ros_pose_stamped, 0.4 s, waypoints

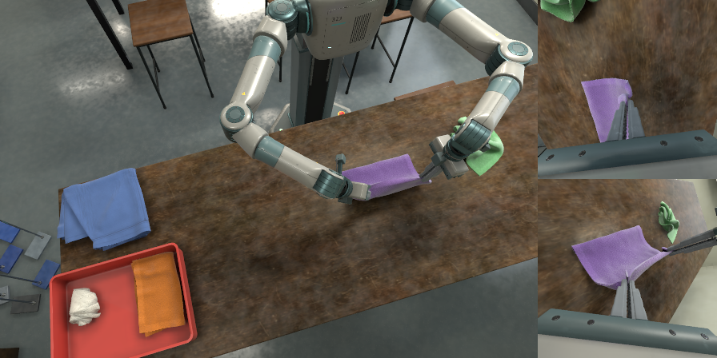R 700 -130 129, -1 62 -79, 57 65 50, 4. L 700 85 132, -1 -14 -99, 100 0 -1, 5. Base. Camera 1034 -522 1238, -40 8 -91, 27 96 -4
right_pose: {position: {x: 0.7002, y: -0.1304, z: 0.1286}, orientation: {x: -0.283, y: -0.901, z: -0.311, w: 0.103}}
right_gripper: {position: 0.0039}
left_pose: {position: {x: 0.7003, y: 0.0853, z: 0.1320}, orientation: {x: 0.706, y: 0.705, z: -0.052, w: 0.047}}
left_gripper: {position: 0.0050}
base: {forward: 0.0000, left: 0.0000, turn_left: 0.000}

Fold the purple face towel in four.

right_pose: {position: {x: 0.7189, y: -0.1307, z: 0.1127}, orientation: {x: -0.284, y: -0.902, z: -0.310, w: 0.099}}
right_gripper: {position: 0.0020}
left_pose: {position: {x: 0.7197, y: 0.0863, z: 0.1168}, orientation: {x: 0.706, y: 0.705, z: -0.049, w: 0.048}}
left_gripper: {position: 0.0000}
